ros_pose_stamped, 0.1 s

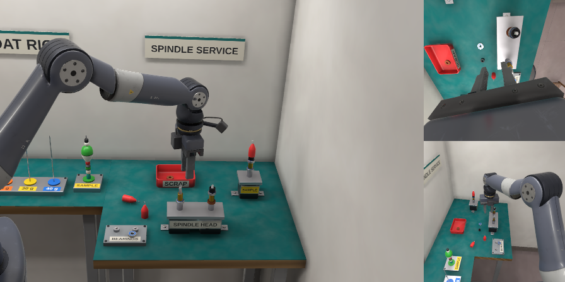R 613 115 161, -1 0 -100, -4 -100 0, 32. Base. Camera 186 -1042 921, 34 81 -48, 93 -36 6
pose: {position: {x: 0.6127, y: 0.1155, z: 0.1611}, orientation: {x: 1.000, y: -0.022, z: -0.005, w: 0.000}}
gripper: {position: 0.0319}
base: {forward: 0.0000, left: 0.0000, turn_left: 0.000}

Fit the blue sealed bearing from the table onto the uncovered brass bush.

pose: {position: {x: 0.6353, y: 0.1444, z: 0.1270}, orientation: {x: 1.000, y: -0.022, z: -0.005, w: -0.001}}
base: {forward: -0.0001, left: 0.0000, turn_left: 0.000}
